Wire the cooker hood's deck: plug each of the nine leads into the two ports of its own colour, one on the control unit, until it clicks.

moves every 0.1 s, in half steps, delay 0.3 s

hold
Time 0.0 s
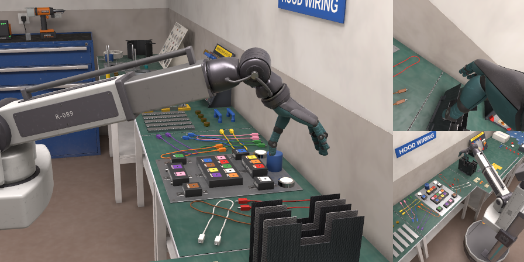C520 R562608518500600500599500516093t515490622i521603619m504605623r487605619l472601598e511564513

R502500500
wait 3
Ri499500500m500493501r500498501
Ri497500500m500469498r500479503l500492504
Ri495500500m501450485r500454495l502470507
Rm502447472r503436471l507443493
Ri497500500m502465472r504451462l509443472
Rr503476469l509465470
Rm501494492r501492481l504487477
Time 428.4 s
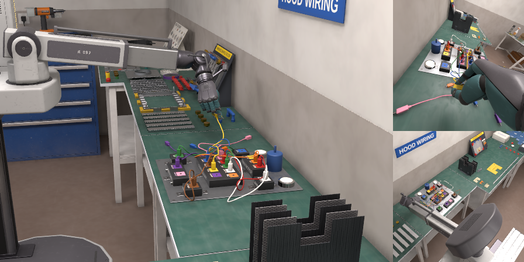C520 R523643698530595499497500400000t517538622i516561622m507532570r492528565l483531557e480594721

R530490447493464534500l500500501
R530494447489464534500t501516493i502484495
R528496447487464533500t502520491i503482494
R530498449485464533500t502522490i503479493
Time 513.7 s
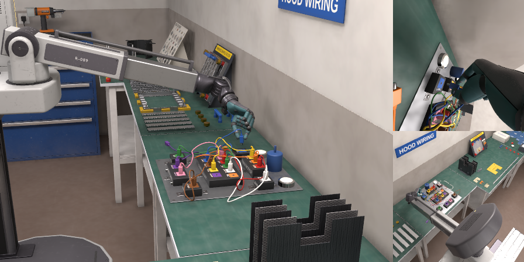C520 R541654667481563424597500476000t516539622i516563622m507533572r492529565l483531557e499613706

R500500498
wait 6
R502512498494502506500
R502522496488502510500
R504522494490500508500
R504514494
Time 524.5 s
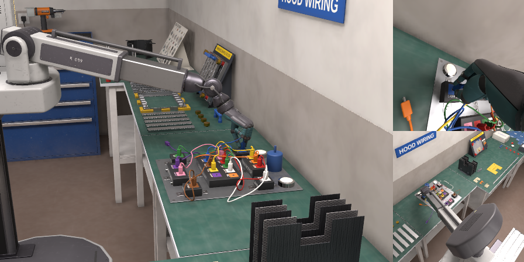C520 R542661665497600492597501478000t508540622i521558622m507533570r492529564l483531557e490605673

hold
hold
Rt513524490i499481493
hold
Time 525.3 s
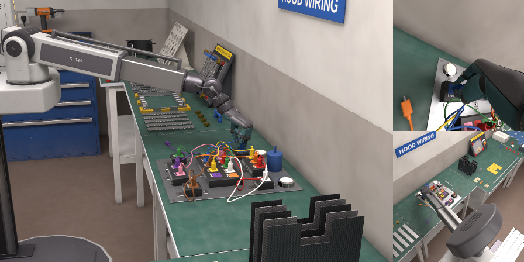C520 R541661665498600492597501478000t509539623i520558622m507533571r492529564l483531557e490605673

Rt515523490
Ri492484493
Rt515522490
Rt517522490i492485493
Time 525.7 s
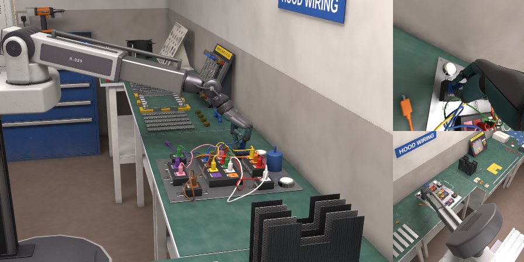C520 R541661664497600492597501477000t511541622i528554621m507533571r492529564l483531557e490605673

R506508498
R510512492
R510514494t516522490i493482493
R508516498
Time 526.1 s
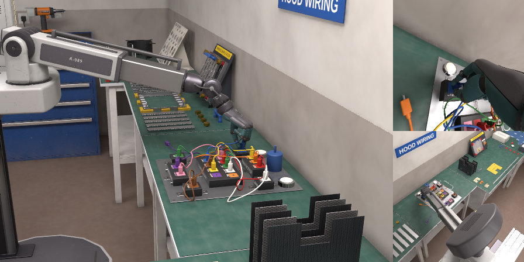C520 R541661664497600492597501478000t512540623i527556621m507533571r492529564l483531557e490605673

R504516498t514524489i497480492
R500514498
R498510498
R496506496t490508497i503483494
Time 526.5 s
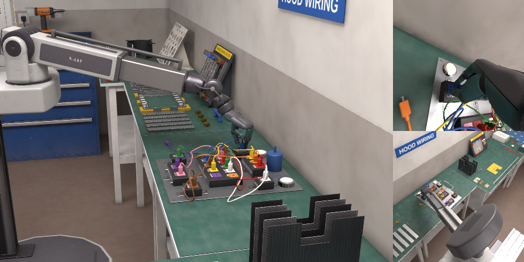C520 R542662664497600492597501478000t522538624i516560622m507533570r492529564l483531557e491606673

R496504496t488496503i502486495
Rt488495503
Rt488495503i501487495
Rt488495502i502488495
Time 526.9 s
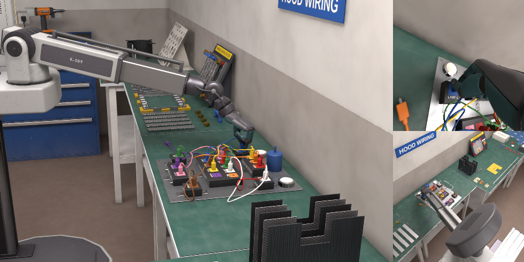C520 R543663664498600492597501478000t530556616i518555621m507533570r492529564l483531557e491607672

Rt488494503
hold
Rt502491503i499508502
Rt507483503i499505501
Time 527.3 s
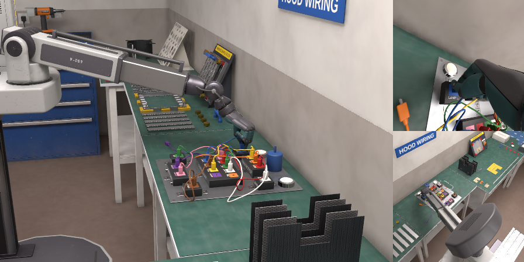C520 R543663664497600492597501478000t528554617i517554620m507533570r492529564l483531557e492607672

Rt510481503i499505501
Rt510480502i499505501
R500502500t506475503i499505501
Rt498475503i499505500
Rt489475503i499505500
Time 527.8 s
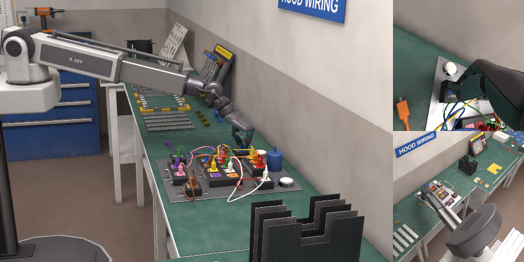C520 R542663663497600492597501477000t536541619i516561622m507533570r492529564l483531557e491607672

Ri499505500
Rt493502500i501505501
Rt495517498i501505500
Rt494527496i501505500
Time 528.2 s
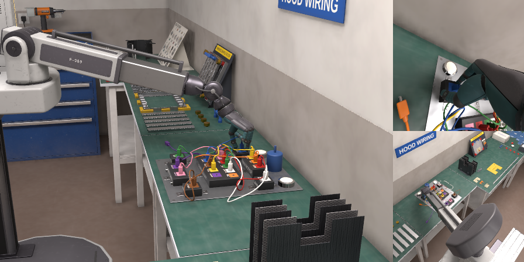C520 R542663663497600492597501477021t533514623i515567623m507533570r492529564l483531557e491607672

Rt492529494i501505500
Rt492529492i501505500
Rt492529491i500505500
Rt492528491i499505500
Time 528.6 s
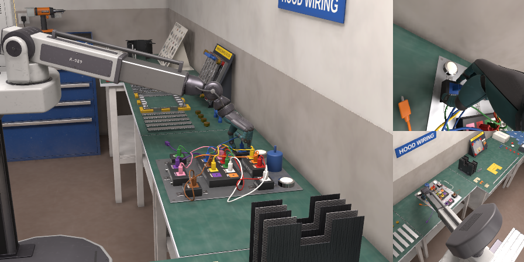C520 R542664664497600492597501477020t531518622i516572623m507533570r492529564l483531557e491607672

Rt492524492i499505499
Rt489513497i499505500m500501508r499501506l500500507
R506498490t482494501i499500500m499504516r499502514l500501514
R504494492i500495500
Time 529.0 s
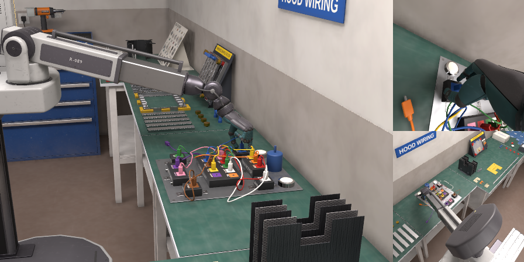C520 R542664665497600493597502477012t533529621i516579623m507533570r492529564l483531557e491607673

R502486492i500491500m499503511l500502508
R500480494
R502470498i499502500m500501503
R502462500i499498500m500501502
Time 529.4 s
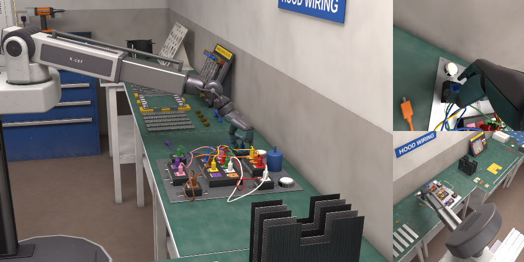C520 R542662664497600492597501477018t521523622i515578623m506535582r491531577l482531569e491605672

R502460500t499500500
R500462500i500496500
R500474500t499500500
hold
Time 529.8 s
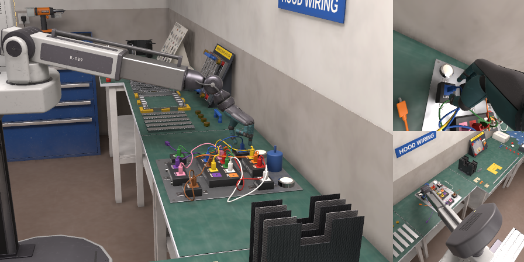C520 R542657664497600492597501477018t516523622i515576623m506536586r491531578l482532570e491601672

hold
R502490500i500497500
R502474500t500501500i501495500
R500448500t500503500i500498500
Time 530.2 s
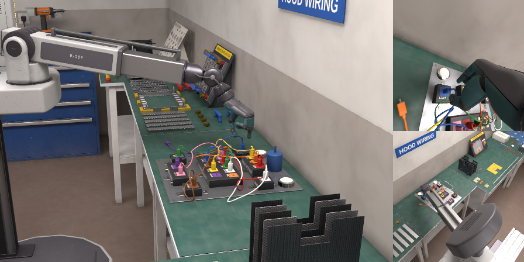C520 R542651664497600492597501478016t515523622i515572623m506536587r491531578l482532570e491596672

R500426500
R500416500
R500420500
R502450498
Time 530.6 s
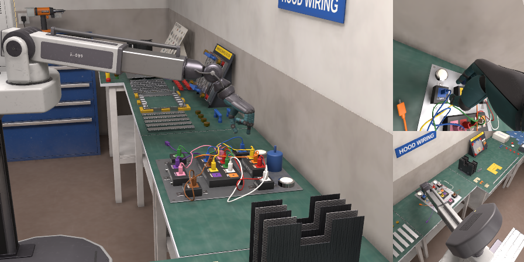C520 R542643664497600492597501477013t515525622i515568623m506536587r491531578l482532570e490588672

hold
R502500500
hold
hold
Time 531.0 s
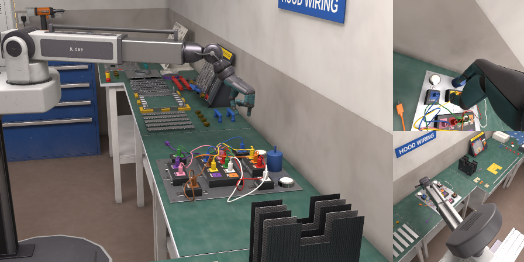C520 R542630664497600492597501478012t515526622i515569623m506536587r491531578l482532570e490578672

hold
B500498500
B499493500
B499486500
B498478500
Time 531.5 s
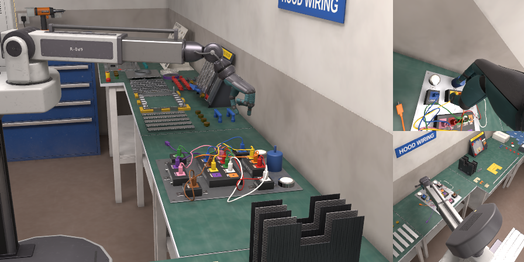C520 R542630664497600492597501478012t515526622i515569623m506536587r491531578l482532570e490578672

B498471500
B497464500
B496458500
B496452500
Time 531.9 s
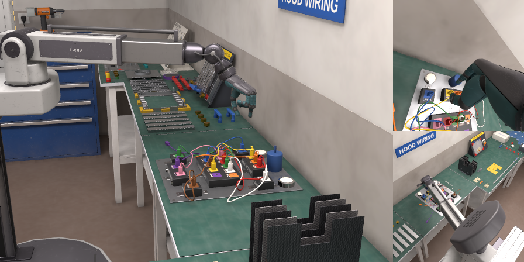C520 R543630657497600492597501478012t515526622i515569623m506536587r491531578l482532570e491578667

B496447500
B495442500
B494438500
B494435500
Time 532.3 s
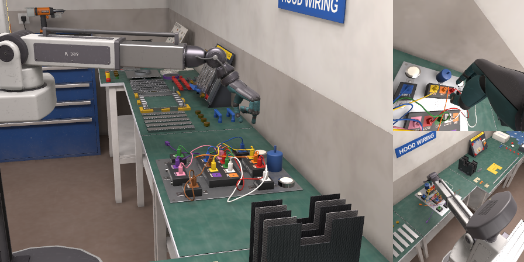C520 R545630635497600492597501478012t515526622i515569623m506536587r491531578l482532570e493578643

B494433500
B494431500
B494430500
B494431500
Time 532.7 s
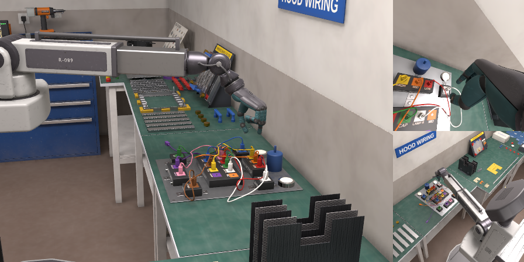C520 R546630611497600492597501478012t515526622i515569623m506536587r491531578l482532570e494578623

B495433500
B495434500
B495437500
B495441500
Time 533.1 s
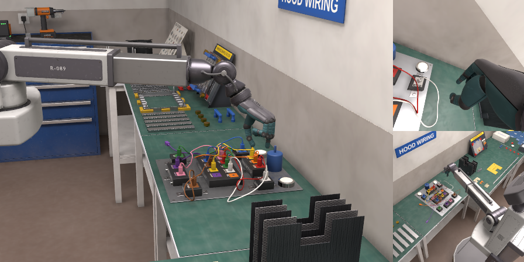C520 R549630577497600492597501478012t515526622i515569623m506536587r491531578l482532570e498578586

B495446500
R500500502 B495450500
B496456500
B497462500
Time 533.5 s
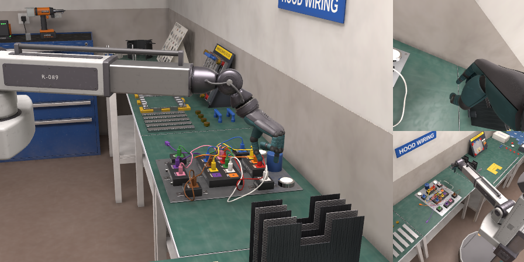C520 R552630551497600492597501478012t515526622i515569623m506536587r491531578l482532570e500578560

B497469500
B498476500
B499484500
B499491500
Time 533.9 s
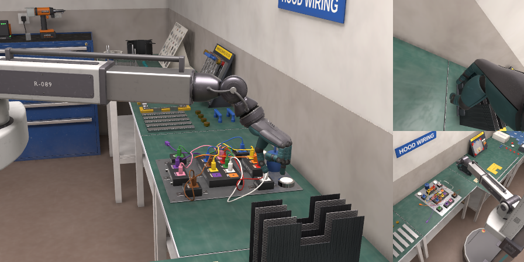C520 R553630536497600492597501478012t515526622i515569623m506536587r491531578l482532570e501578546

hold
hold
hold
hold
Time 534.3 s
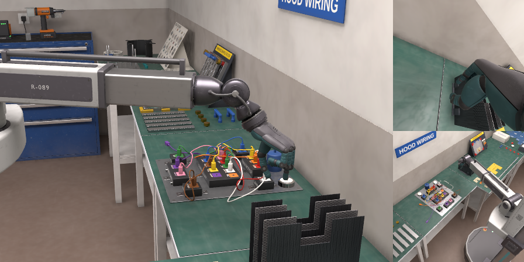C520 R553630530497600492597501478012t515526622i515569623m506536587r491531578l482532570e501578539

hold
R498484512
R493470528502502500500
R486470553508506498500
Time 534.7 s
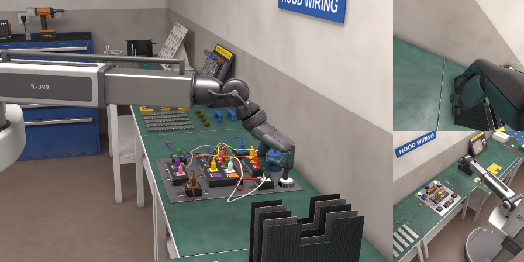C520 R553630530497600492597501478012t515526622i515569623m506536587r491531578l482532570e501578539

R481476573514510495500
R475484589516512495500
R474490597516512495500
R474494601516512495500
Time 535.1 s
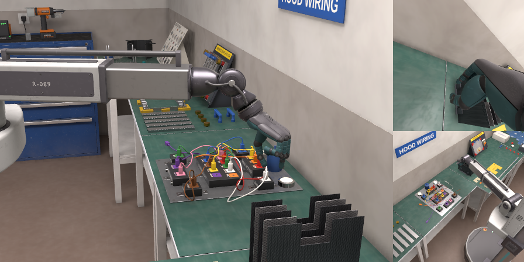C520 R551625539498600496597501475012t515526622i515569623m506536587r491531578l482532570e499574544

R474498603516512495500
R474502601516512495500
R474504601516512495500
R474506601516512493500
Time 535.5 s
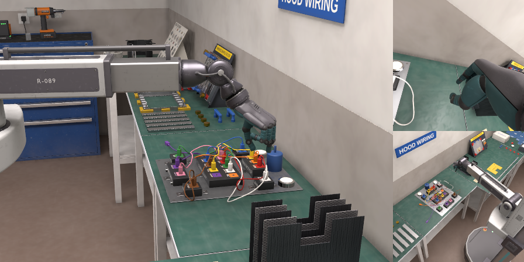C520 R544622563503600509594500465012t515526622i515569623m506536587r491531578l482532570e490573563

R474508601514510493500
R474510599514510493500
R474512599514510493500
R474514599514510493500
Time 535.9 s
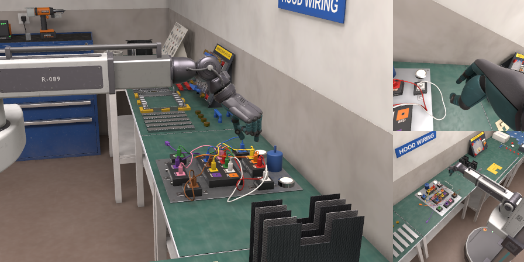C520 R539624586509598518590500457012t515526622i515569623m506536587r491531578l482532570e483575579

R474514601514510493500
R474518601514510493500
R474520599514510493500
R474522599512510494500
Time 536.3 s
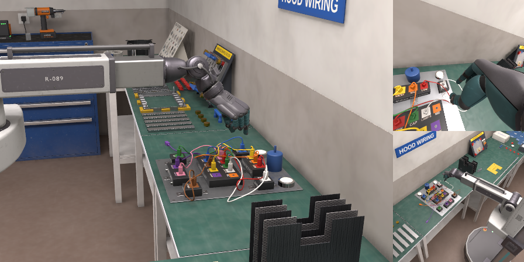C520 R533626605515595526587500450012t515526622i515569623m506536587r491531578l482532570e477578592

R476524599512510494500
R476528597514510491500
R476528597514510491500
R474532597512512492500
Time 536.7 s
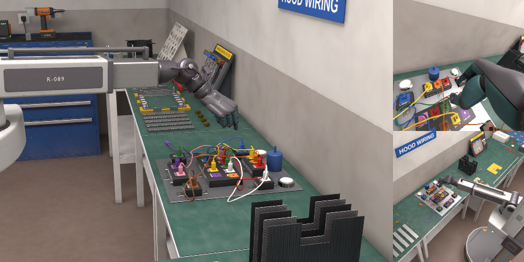C520 R527631630523591533582500443012t515526622i515569623m506536587r491531578l482532570e469584614

R476536595512512492500
R478542593512510490500
R478546591512510490500
R479552589512512490500
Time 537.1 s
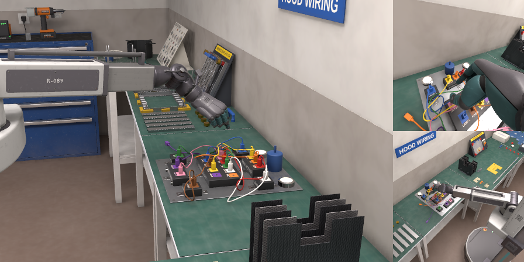C520 R522638652533586539577500436012t515526622i515569623m506536587r491531578l482532570e462593632

R481556583512512492500
R487558569512510492500
R492556550510508492500
R497548532
